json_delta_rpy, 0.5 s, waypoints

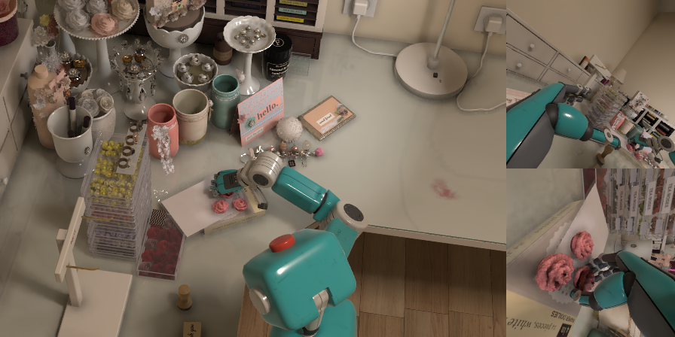R 262 -439 40, 8 -42 -90, 95 29 -6, 31, tips 10 11 82, 14 51 82, 3 52 83, -8 47 80, -18 48 72. L 320 70 180, -18 -97 16, -97 15 -17, 63, tips 10 8 81, 14 -69 82, 3 -70 83, -8 -70 80, -19 -69 68. Camera 143 682 1603, 3 -61 -79, -99 -13 6

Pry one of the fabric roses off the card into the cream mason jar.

{"right": {"position": {"x": 2.1, "y": 1.8, "z": 11.0}, "rotation": {"roll": -5.1, "pitch": 6.2, "yaw": -0.2}, "grip": 0.25, "thumb": {"thumb_x": -0.1, "thumb_y": 6.8, "thumb_z": -1.0}, "index": {"index_x": 0.0, "index_y": -3.4, "index_z": -0.5}, "middle": {"middle_x": 0.0, "middle_y": -3.2, "middle_z": -0.5}, "ring": {"ring_x": 0.1, "ring_y": -0.2, "ring_z": -0.1}, "little": {"little_x": 0.0, "little_y": 0.3, "little_z": 0.0}}, "left": {"position": {"x": -0.1, "y": -0.2, "z": 0.2}}}
